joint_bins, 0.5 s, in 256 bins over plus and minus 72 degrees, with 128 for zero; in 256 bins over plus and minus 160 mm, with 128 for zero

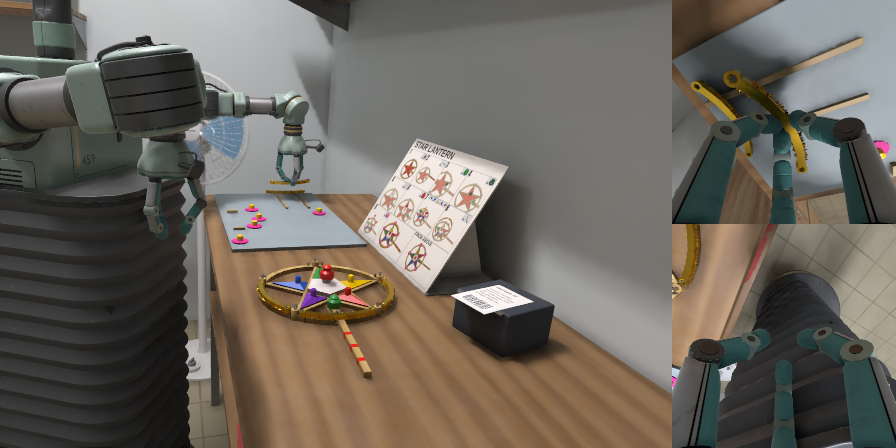R joints 99 20 -85 143 -113 107 61, 267 -60 149, 0 0 -100, -89 -46 0, 31, tips 0 -24 147, 20 12 146, -21 12 146. L joints 113 98 -111 70 -130 110 -117, 256 745 76, 0 1 -100, 59 -81 -1, 5, tips 0 14 146, 7 -6 143, -7 -6 143. Torso joints 309. Base. Camera 698 -838 418, -17 94 -28, 98 20 6

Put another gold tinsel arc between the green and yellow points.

128 128 128 128 128 128 128 56 128 128 128 128 128 128 128 128 128 140 125 115 160 126 130 198 0 128 128 128 128 128 128 128 128 128 128 128 128 128
